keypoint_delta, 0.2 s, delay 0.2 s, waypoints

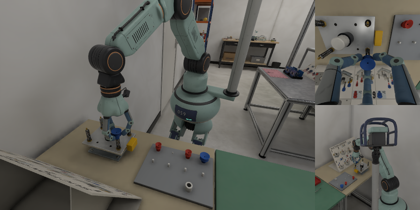R -137 343 420, 0 100 -1, 66 0 -75, 30, tips 0 -23 145, 20 11 146, -20 11 146. Base. Camera 469, 1 48 88, 100 -2 0

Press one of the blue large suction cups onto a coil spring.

R498492500493501512514500488t500492501i507504501m493504501 B500500500
